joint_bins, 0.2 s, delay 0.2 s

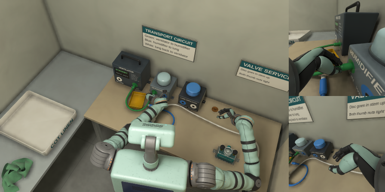R joints 14 56 15 117 100 -89 90, 456 -321 253, 15 74 -66, 93 -34 -17, 23, tips 13 22 104, 20 57 106, 5 57 105. L joints 57 -2 -25 43 -3 -92 167, 671 112 59, 69 -6 -72, -10 -100 -1, 5, tips 7 -31 105, 20 -46 105, 5 -52 107. Torso joints 303. Base. Camera -455 -94 1569, 59 14 -80, 19 -98 -3

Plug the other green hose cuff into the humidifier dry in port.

127 128 129 130 128 128 129 71 128 128 128 128 128 128 128 128 128 116 130 130 152 128 116 125 0 128 128 128 128 128 128 128 128 128 128 128 128 128
